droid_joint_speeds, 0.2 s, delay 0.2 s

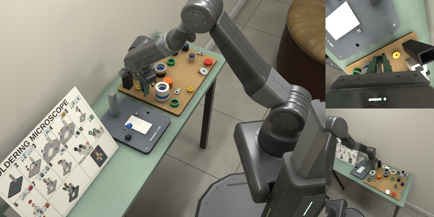R joints -60 54 78 0 48 -60, 399 447 51, 0 0 -100, 87 49 0, 17. Torso joints 417. Base. Camera -687 505 1236, 63 -8 -77, -13 -99 -1

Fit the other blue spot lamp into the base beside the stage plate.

[-0.07, -0.06, 0.13, 0.01, -0.10, 1.55, 0.94, 0.000, 0.000, 0.000, 0.00]
